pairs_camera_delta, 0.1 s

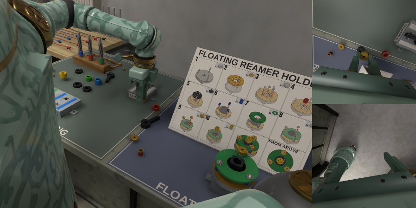R 115 367 13, -8 83 55, 19 56 -81, 110. L -48 -23 778, -9 83 55, 39 -48 78, 24. Base. Camera 526, 8 -83 -55

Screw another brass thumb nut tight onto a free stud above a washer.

R: position x=+0 y=+0 z=+0 | L: position x=+30 y=+15 z=-30 rotation rx=+0.8 ry=-7.9 rz=-5.2 grip=-24
